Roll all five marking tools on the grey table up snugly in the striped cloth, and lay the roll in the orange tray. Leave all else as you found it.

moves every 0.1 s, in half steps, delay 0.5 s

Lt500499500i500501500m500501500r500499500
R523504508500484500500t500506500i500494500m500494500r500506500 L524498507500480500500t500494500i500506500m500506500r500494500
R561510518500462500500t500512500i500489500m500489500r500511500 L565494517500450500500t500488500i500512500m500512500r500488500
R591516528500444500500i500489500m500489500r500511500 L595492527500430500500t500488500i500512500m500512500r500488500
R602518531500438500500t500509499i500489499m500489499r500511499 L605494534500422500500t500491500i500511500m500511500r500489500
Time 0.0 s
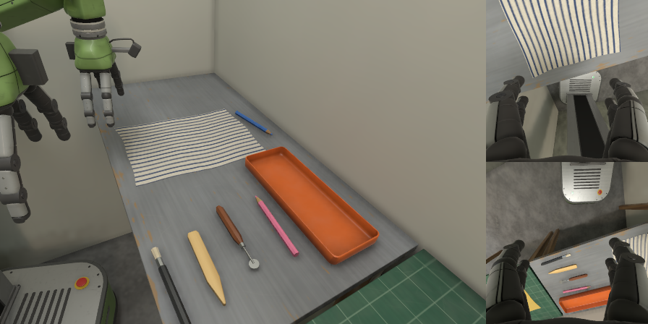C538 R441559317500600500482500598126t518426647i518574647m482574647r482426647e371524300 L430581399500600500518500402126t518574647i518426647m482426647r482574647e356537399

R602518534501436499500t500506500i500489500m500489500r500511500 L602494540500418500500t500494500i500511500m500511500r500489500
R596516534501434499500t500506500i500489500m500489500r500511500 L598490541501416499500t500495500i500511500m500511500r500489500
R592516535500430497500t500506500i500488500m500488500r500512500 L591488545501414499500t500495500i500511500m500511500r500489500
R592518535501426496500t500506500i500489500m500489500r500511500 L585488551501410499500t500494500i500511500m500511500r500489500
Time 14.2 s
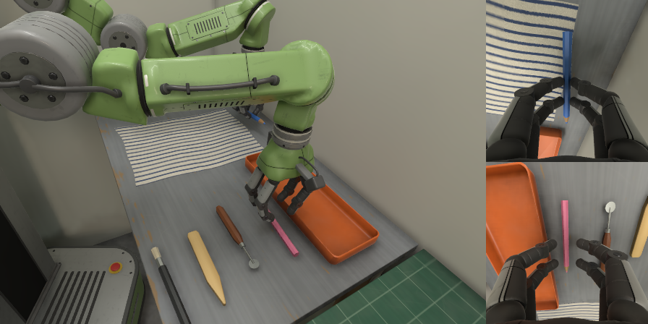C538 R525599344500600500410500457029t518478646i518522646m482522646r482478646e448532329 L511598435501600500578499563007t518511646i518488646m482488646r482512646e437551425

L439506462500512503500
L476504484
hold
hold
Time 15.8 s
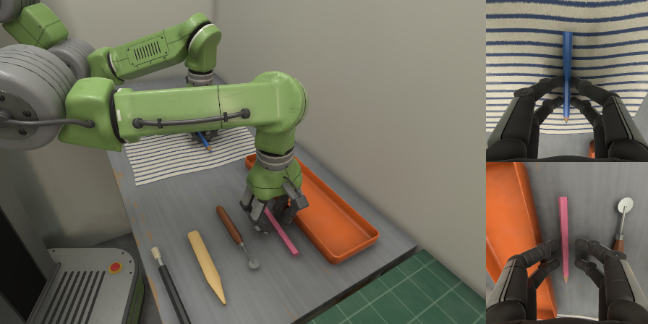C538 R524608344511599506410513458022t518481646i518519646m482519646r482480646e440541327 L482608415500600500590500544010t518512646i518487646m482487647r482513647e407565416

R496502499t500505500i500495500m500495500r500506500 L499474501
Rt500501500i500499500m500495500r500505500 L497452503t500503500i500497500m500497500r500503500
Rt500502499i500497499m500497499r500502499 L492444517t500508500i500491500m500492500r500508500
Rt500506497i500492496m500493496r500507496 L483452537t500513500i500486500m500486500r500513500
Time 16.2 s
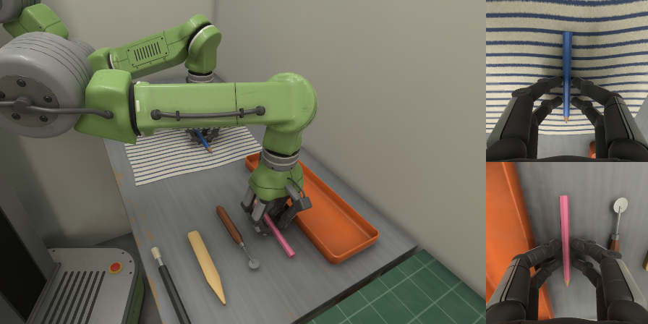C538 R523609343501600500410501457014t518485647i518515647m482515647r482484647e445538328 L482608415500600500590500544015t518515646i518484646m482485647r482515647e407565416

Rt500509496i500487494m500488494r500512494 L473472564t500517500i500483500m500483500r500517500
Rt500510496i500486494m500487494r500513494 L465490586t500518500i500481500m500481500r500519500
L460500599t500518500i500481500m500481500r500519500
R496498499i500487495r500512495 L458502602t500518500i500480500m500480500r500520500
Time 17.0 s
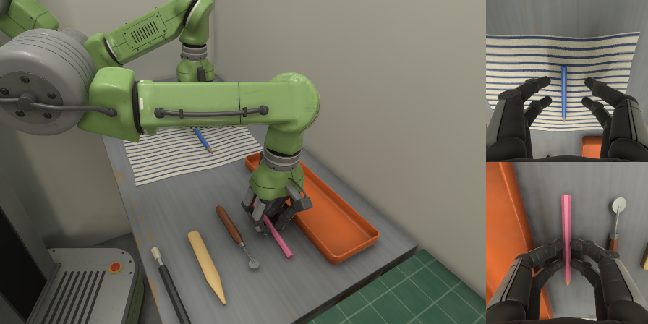C538 R522609343500600500410500457007t518489646i518512646m482512646r482488646e447537329 L476597430500600500590500545057t518537646i518464647m482464647r482536647e405561419

R465452547 L475500559t500511500m500488499r500512499
R445476575 Lt500505500
R432496591500498500500 L499498501
R431502592 L499498499500500500500
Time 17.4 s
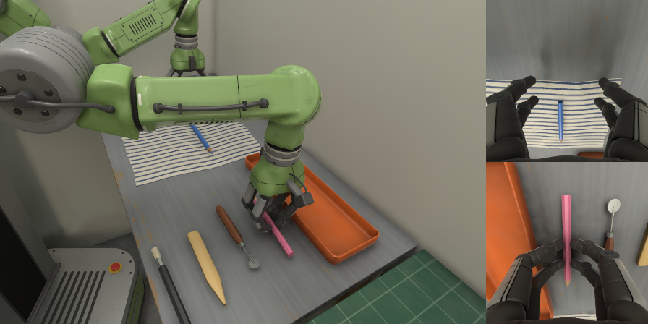C538 R522606343500600500410500457007t518489646i518512646m482512646r482488646e446536329 L469597449500600499590500544097t518557647i518444647m482443647r482556647e401560423

R431504595
R431504595
R431504595501498501500
R432504593
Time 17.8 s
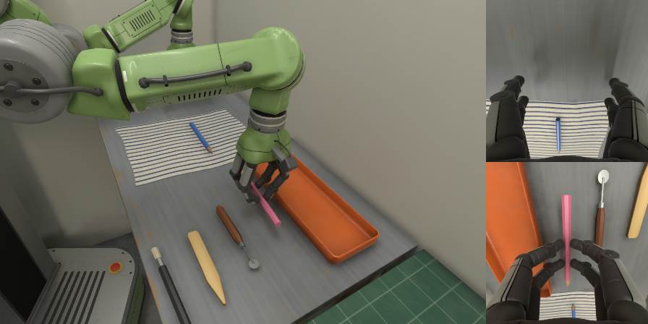C538 R516597352500600500410500457007t518489646i518512646m482512646r482488646e441535332 L464598462500600500589500545126t518573647i518426647m482426647r482574647e400560425

R431506592
R431504592e477498534
R431504592501498501500
R432502593
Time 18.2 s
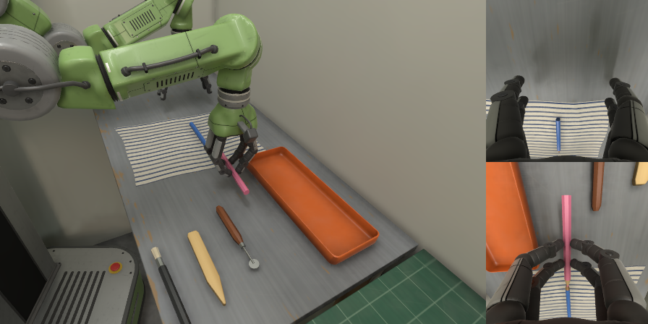C538 R500598374501600500410501457007t518489646i518512646m482512646r482488646e432539338 L464598462500600500589500545126t518574647i518426647m482426646r482574646e400559425

R431504592
R436502586
R458500554
R483498520
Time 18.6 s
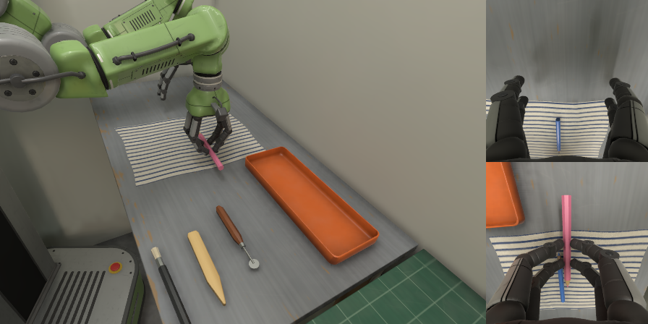C538 R486599394500600500410500456007t518489646i518512646m482512646r482488646e426540345 L464598462500600500589500545126t518574647i518426647m482426646r482574646e400559425

L499498496
hold
hold
hold
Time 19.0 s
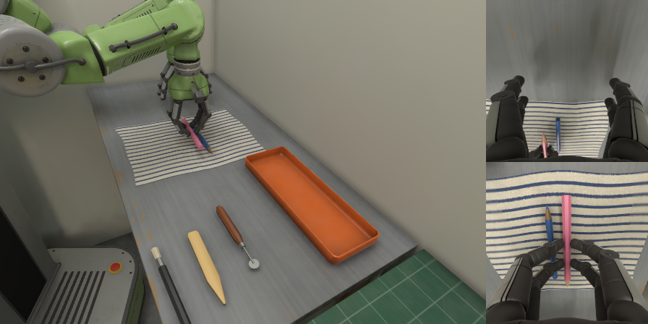C538 R474600413500600500411500455007t518489646i518512646m482512646r482488646e423540354 L464598462500600500589500545126t518574647i518426647m482426646r482574646e400559425

R500498497
hold
hold
hold
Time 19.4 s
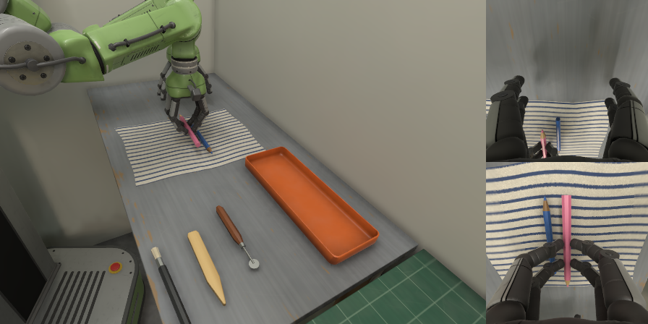C538 R473600414500600500411500455007t518489646i518512646m482512646r482488646e422540355 L464598462500600500589500545126t518574647i518426647m482426646r482574646e400559425

R500520497500498500500
R500540497500496500500t500507497i500490496m500491497r500509497
R499542496t500502499i500496499m500497499r500503499
R499526499t500499500i500501500m500501500r500499500
R499512499t500499500i500501500m500501500r500499500
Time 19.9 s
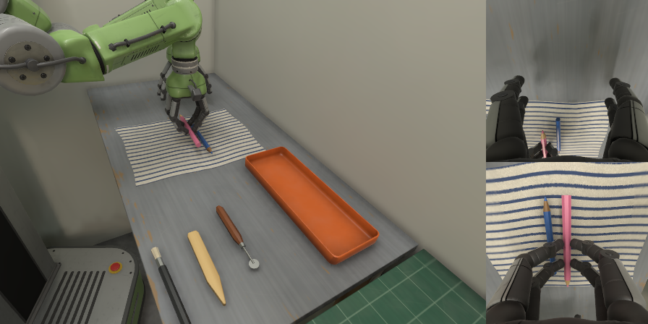C538 R473600414500600500411500455007t518489646i518512646m482512646r482488646e422540355 L464598462500600500589500545126t518574647i518426647m482426646r482574646e400559425

Rt500498500i500502500m500502500r500498500
Rt500498500i500502500m500502500r500498500
Rt500497500i500503500m500503500r500497500
Rt500497500i500502500m500502500r500498500
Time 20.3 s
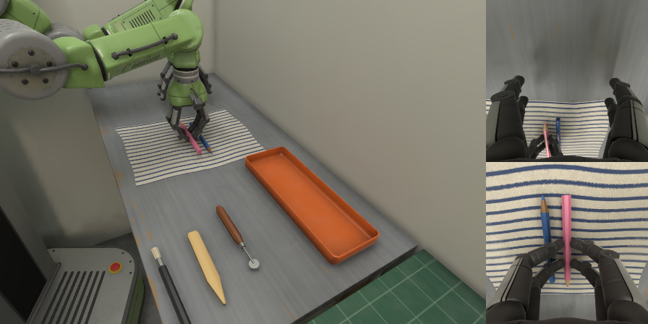C538 R473607414500600500411500453008t518489646i518512646m482512646r482488646e423542355 L464598462500600500589500545126t518574647i518426647m482426646r482574646e400559425

R499494499
R499470499m500501500r500499500
R499444493t500498500i500503500m500503500r500497500
R500442463t500494500i500506500m500506500r500494500
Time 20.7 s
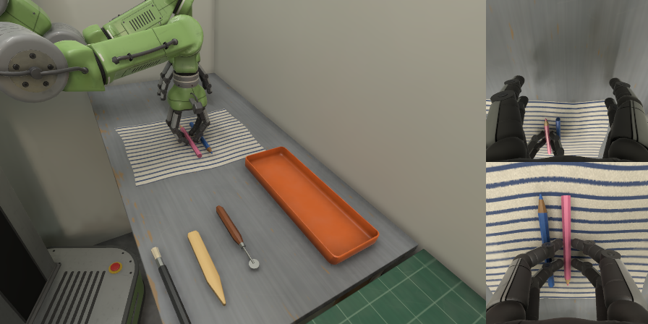C538 R473608414500600500411500454012t518486647i518514647m482514646r482486646e423543355 L464598462500600500589500545126t518574647i518426647m482426646r482574646e400559425

R503458426r500494500
R506480393500498500500
R508494373
R508502364497498500500m500501500
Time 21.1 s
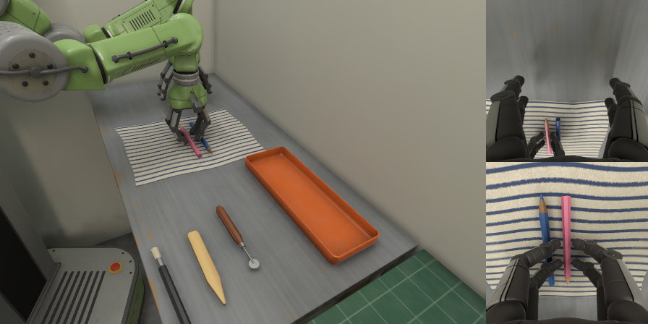C538 R473606414500600500411500454017t518483647i518516647m482516646r482484646e423542355 L464598462500600500589500545126t518574647i518426647m482426646r482574646e400559425

R510504363497498500500
R510504363
R508504364499498501500
R508504364e467496451
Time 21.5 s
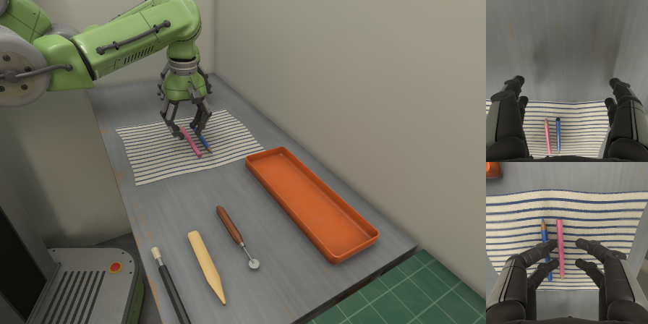C538 R474597401501600501412501453028t518478647i518522647m482521646r482478646e419542346 L464598462500600500589500545126t518574647i518426647m482426646r482574646e400559425

R510506363497498500500e470490459 Le500500500
R510504363497498500500
R508504361
R510504363497498500500e489508477
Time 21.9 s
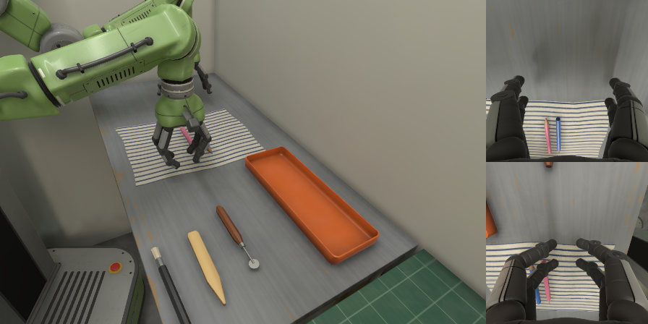C538 R476597373501600501412501452029t518477647i518522647m482522646r482478646e411545331 L464598462500600500589500545126t518574647i518426647m482426646r482574646e400559425

R508506364
R508504364497498500500
R507502371
R504502417497498500500
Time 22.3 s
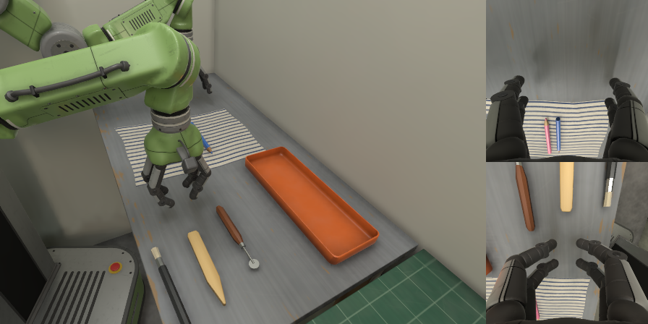C538 R478598349501600501413501451029t518477647i518522647m482522646r482478646e404543322 L464598462500600500589500545126t518574647i518426647m482426646r482574646e400559425

R500502466
hold
hold
R500500500500500500500
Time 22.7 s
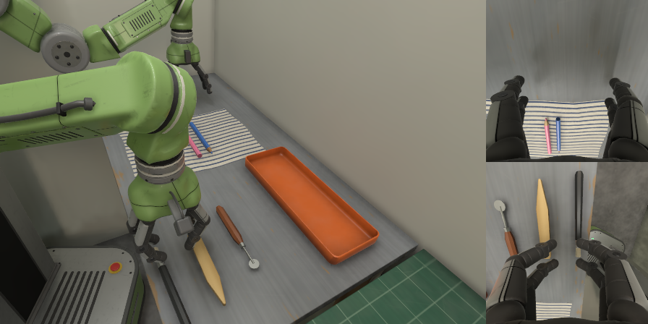C538 R480599318500600501413501450029t518477647i518522647m482522646r482478646e403544318 L464598462500600500589500545126t518574647i518426647m482426646r482574646e400560425

hold
R499512501t500502500i500497500m500498500r500502500
R497538503500498500500t500505499i500492498m500493498r500507498
R497550506t500505500i500495500m500495500r500505500
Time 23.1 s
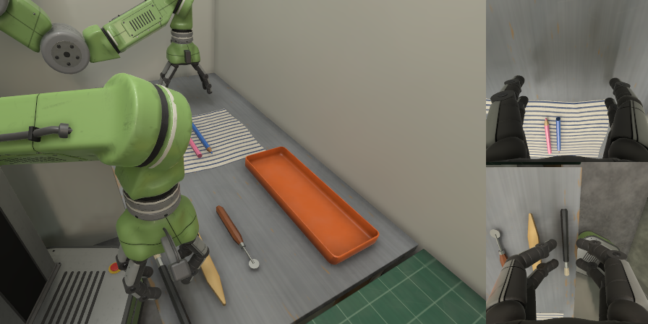C538 R480599307500600500414500449029t518477647i518522647m482522646r482478646e404544316 L464598462500600500589500545126t518574647i518426647m482426646r482574646e400560425

R497544503t500505500i500495500m500496500r500504500
R499526501t500504501i500497501m500497501r500503501
Rt500505500i500496500m500496500r500504500
Rt500505500i500495500m500496500r500504500
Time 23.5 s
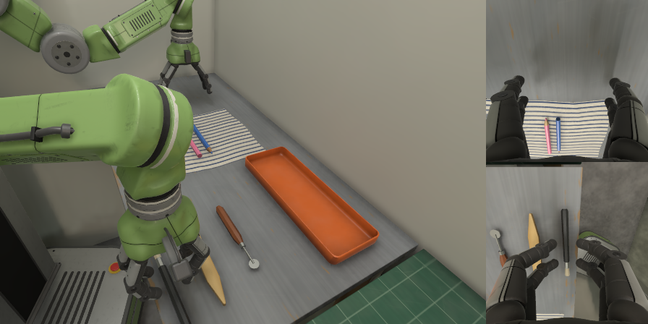C538 R481599308500600500414500449029t518477647i518522647m482522646r482478646e404544316 L464598462500600500589500545126t518574647i518426647m482426646r482574646e400560425

Rt500506500i500495500m500495500r500504500
Rt500501500i500499500r500504500
Rt500502499i500498499m500499500r500501500
Rt500505498i500493497m500495498r500505498
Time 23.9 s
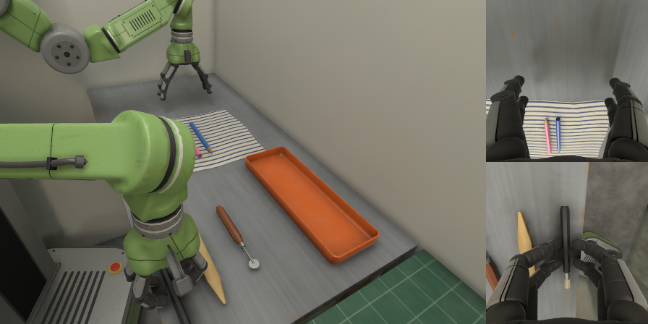C538 R481609308500600500414500448016t518484647i518516647m482517646r482483646e404547316 L464598462500600500589500545126t518574647i518426647m482426646r482574646e400560425

R499502499t500509496i500488495m500490495r500510495
Rt500511495i500485494m500487494r500513494
Rt500510496r500512495
R497492500
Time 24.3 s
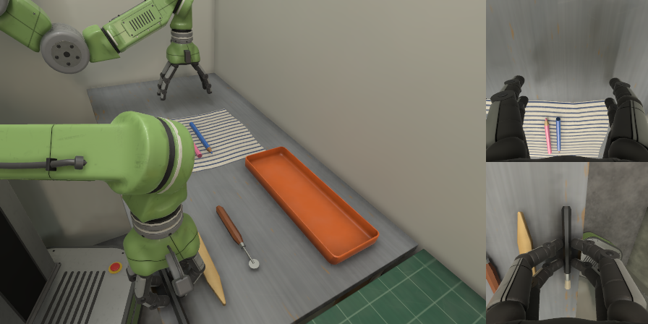C538 R481609308500600500414500448011t518487647i518514647m482514647r482486647e404547317 L464598462500600500589500545126t518574647i518426647m482426646r482574646e400560425

R499478499
R499458504
R496440513
R493442541
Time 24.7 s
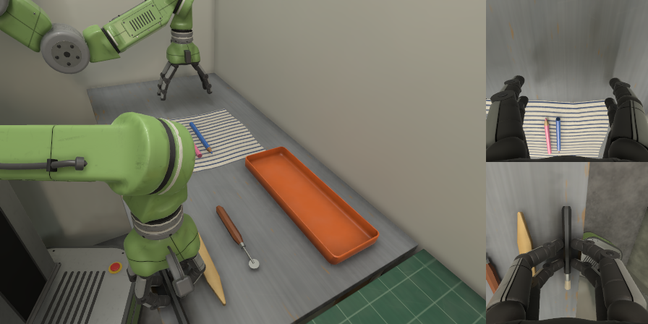C538 R481609308500600500414500448009t518488646i518513646m482513646r482488646e404548316 L464598462500600500589500545126t518574647i518426647m482426646r482574646e400560425

R487466578
R482490606500502500500
R480500616
R482504617501504501500
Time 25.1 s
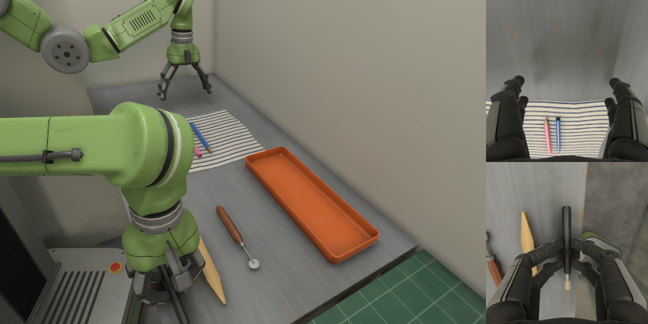C538 R480605309500600500414500448009t518488647i518513646m482512646r482488646e404546317 L464598462500600500589500545126t518574647i518426647m482426646r482574646e400560425

R482504617
R480504616
R480504616501502499500
R480504619501504499500
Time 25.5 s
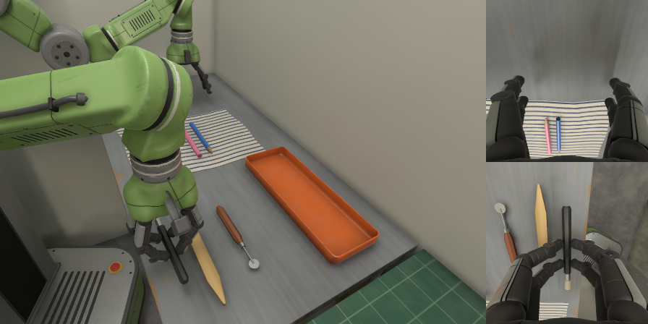C538 R479597323501600500414500449009t518488647i518513646m482512646r482488646e402544319 L464598462500600500589500545126t518574647i518426647m482426646r482574646e400560425

R480504619503504500500
R482502617
R482502617503502500500
R482502617
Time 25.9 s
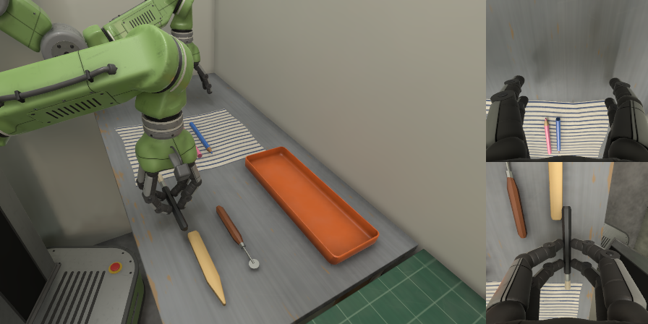C538 R475598347500600499413500450008t518488647i518513646m482512646r482488646e403546322 L464598462500600500589500545126t518574647i518426647m482426646r482574646e400560425

R480504616503504500500e528492559
R480504616e528486565
R480502619
R485500592501502499500
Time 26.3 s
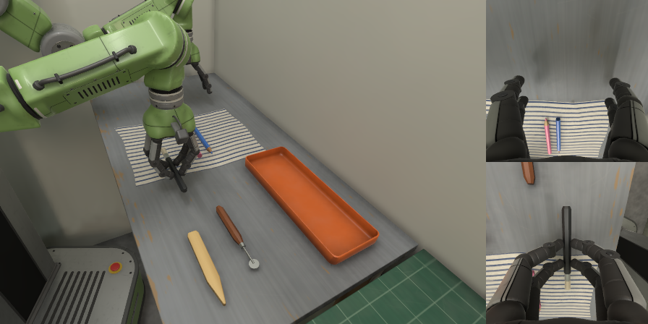C538 R472599371500600499412500452008t518488647i518513646m482512646r482488646e408547330 L464598462500600500589500545126t518574647i518426647m482426646r482574646e400560425

R493498547
R499500510
hold
R499498496503500500500
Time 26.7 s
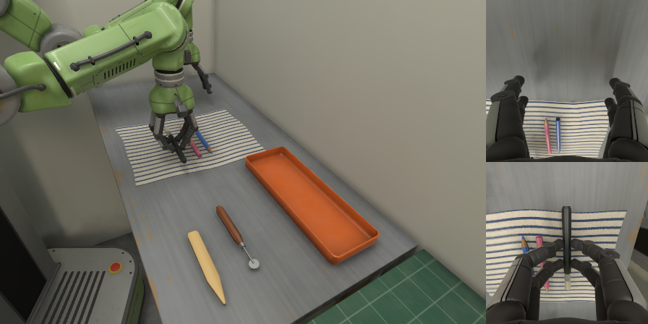C538 R468600396500600499411500454008t518488647i518513646m482512646r482488646e414546342 L464598462500600500589500545126t518574647i518426647m482426646r482574646e400560425

hold
hold
R501522496
R503540494500498500500t500507497i500489496m500491496r500508497
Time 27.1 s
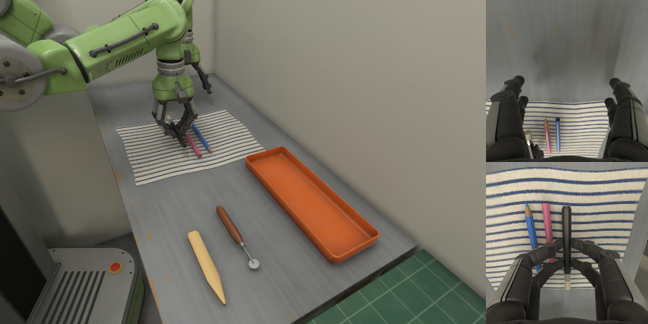C538 R466600408501600499411500454008t518488647i518513646m482512646r482488646e417544349 L464598462500600500589500545126t518574647i518426647m482426646r482574646e400560425

R501542493t500502499i500496499m500497499r500503499
R500526497t500499500i500501500m500501500r500499500
R499512499t500499500i500501500m500501500r500499500
Rt500498500i500502500m500502500r500498500
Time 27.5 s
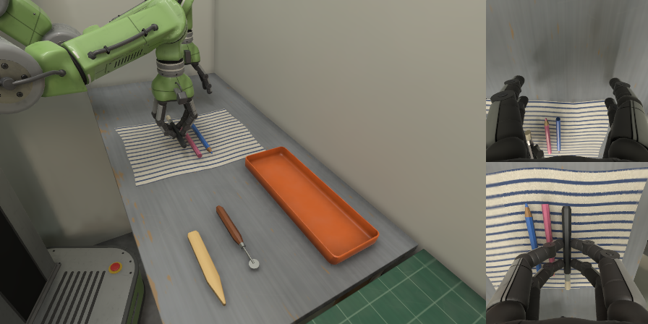C538 R466600408500600500411501455008t518488647i518513646m482512646r482488646e416544349 L464598462500600500589500545126t518574647i518426647m482426646r482574646e400560425

Rt500498500i500502500m500502500r500498500
Rt500498500m500502500r500498500
Rt500498500m500501500
R497494497t500498500m500501500
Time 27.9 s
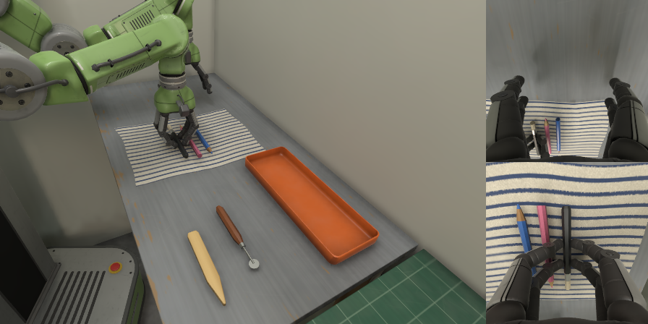C538 R467608407500600500411500454010t518487647i518514647m482513646r482487646e417547349 L464598462500600500589500545126t518574647i518426647m482426646r482574646e400560425

R497472497
R501448493t500498500i500502500m500503501r500497501
R514442472t500492500i500508500m500508501r500492501
R530456442i500508500m500508501r500491501
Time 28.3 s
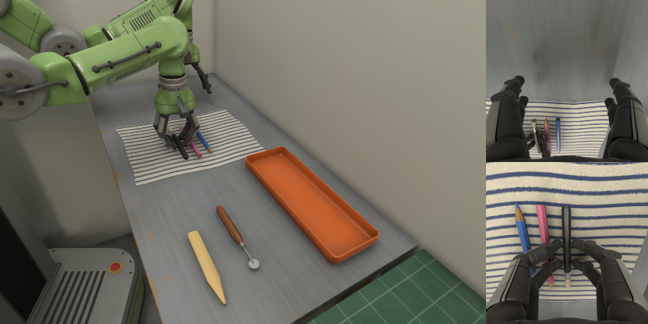C538 R467608408500600500411500454015t518485647i518516647m482516646r482485646e416547349 L464598462500600500589500545126t518574647i518426647m482426646r482574646e400560425

R545478412i500507500m500507500r500493500
R556494392
R561502385499498501500
R562504384
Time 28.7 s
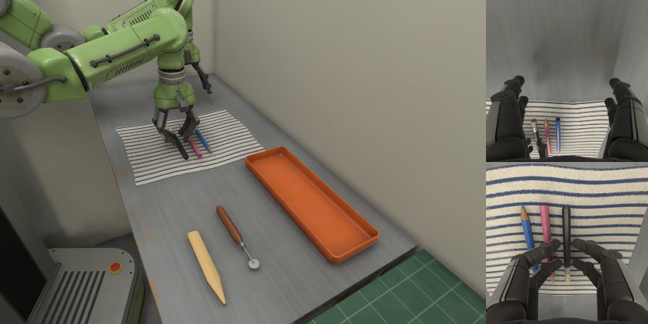C538 R467603407501600500411501454018t518483647i518517647m482517646r482484646e416546348 L464598462500600500589500545126t518574647i518426647m482426646r482574646e400560425

R559504384
R559504384
R561504385499498499500
R561504385
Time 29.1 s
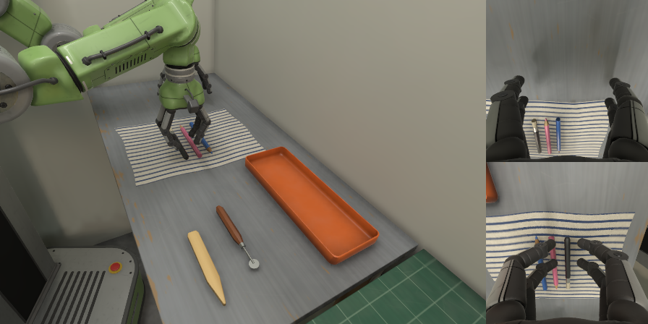C538 R475597391500600501411501454033t518475647i518524647m482525647r482475647e417544341 L464598462500600500589500545126t518574647i518426647m482426646r482574646e400560425

R561502385
R556504392
R537502429
hold
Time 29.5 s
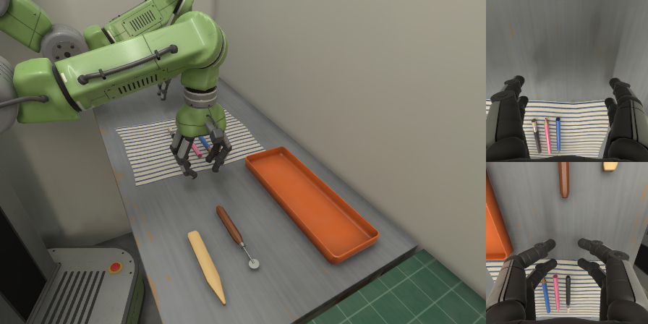C538 R487598370500600501412500453034t518475647i518525647m482525647r482475647e420544333 L464598462500600500589500545126t518574647i518426647m482426646r482574646e400560425

hold
hold
hold
hold
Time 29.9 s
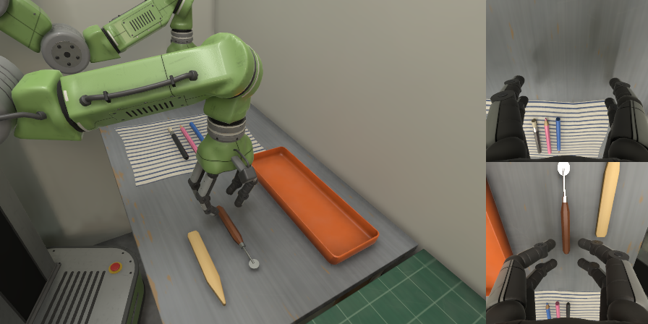C538 R501599344500600501412500452034t518475647i518525647m482525647r482475647e426543326 L464598462500600500589500545126t518574647i518426647m482426646r482574646e400560425

hold
hold
hold
R497526500t500502500i500498500m500497500r500503500
